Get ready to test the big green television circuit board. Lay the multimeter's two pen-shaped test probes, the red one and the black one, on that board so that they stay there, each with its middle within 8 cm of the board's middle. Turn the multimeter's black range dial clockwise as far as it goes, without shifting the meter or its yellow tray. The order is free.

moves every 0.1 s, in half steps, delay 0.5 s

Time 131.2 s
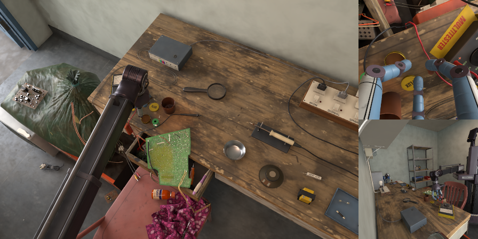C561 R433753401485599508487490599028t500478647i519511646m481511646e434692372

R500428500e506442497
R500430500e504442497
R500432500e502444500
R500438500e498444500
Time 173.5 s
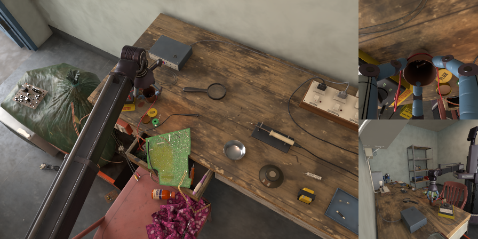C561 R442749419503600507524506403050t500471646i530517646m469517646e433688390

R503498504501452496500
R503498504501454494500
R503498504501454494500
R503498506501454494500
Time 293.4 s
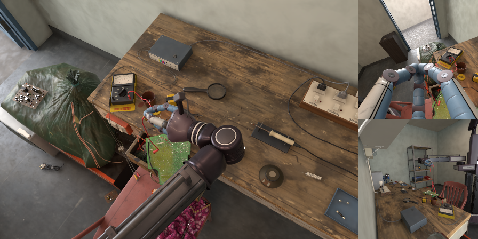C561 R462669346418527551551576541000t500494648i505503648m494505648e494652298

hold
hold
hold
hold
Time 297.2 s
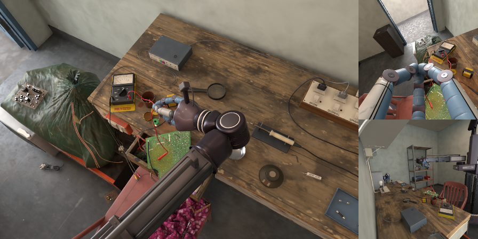C561 R467674355421536549557573538000t500494648i505503648m494505648e498652307

R489510524497500496500
R489510524497500496500
R487510524497500494500
R485510524
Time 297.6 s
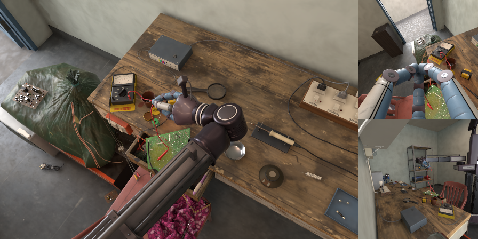C561 R466676360421538549558573537000t500494648i505503648m494505648e497652312

R485510522497500494500
R485510520
R484510518497502494500
R484510518
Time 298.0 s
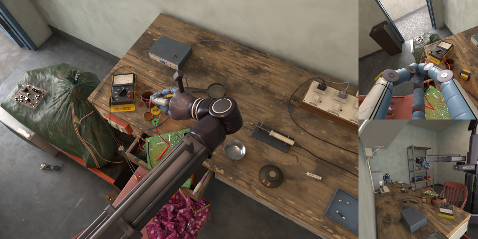C561 R464677364422540548559572536000t500494648i505503648m494505648e495652316

R486510516497500496500
R487508512497500496500
R493506509
R495504505
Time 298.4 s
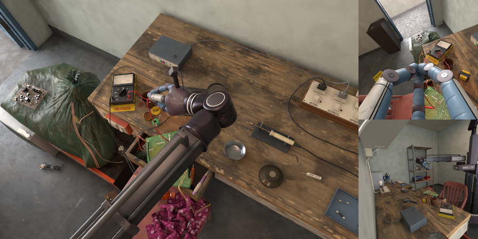C561 R462679368423543548561571535000t500494648i505503648m494505648e492652320

hold
hold
hold
hold
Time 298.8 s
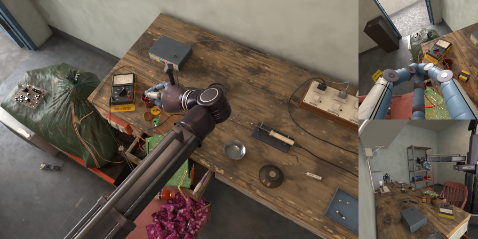C561 R459681371425546547563570533000t500494648i505503648m494505648e489652323

hold
hold
hold
hold
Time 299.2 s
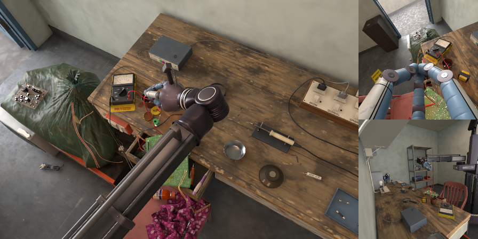C561 R458681371425547547564570533000t500494648i505503648m494505648e488652323

hold
hold
R500506500e500508502
R500522500e500522502
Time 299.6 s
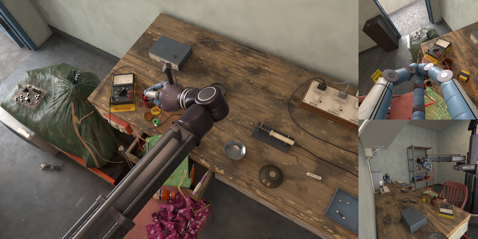C561 R458681371425547547564569533000t500494648i505503648m494505648e488652323

R500538500e500538502
R500550500e500548502
R500546500e500546502
R500532500e500532502
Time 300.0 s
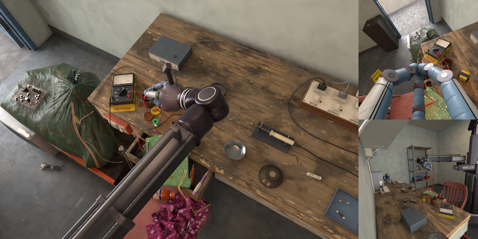C561 R458681371425547547564569533000t500494648i505503648m494505648e488652323

Re500514502
hold
hold
hold
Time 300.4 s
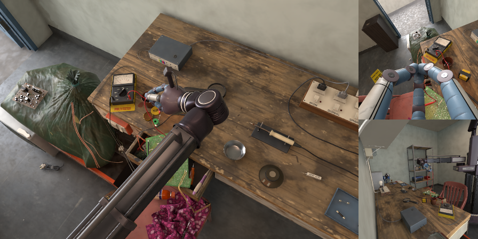C561 R458686371425546547564570533000t500494648i505503648m494505648e488658323

R496500501498500498500
R492502503
R485506508497500496500
R480510513497500496500
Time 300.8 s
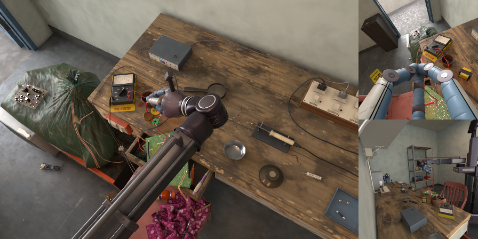C561 R458690371425546547564570533000t500494648i505503648m494505648e488662323

R474512516497500496500
R472512516497500494500
R472512514497500494500
R471512512497500492500
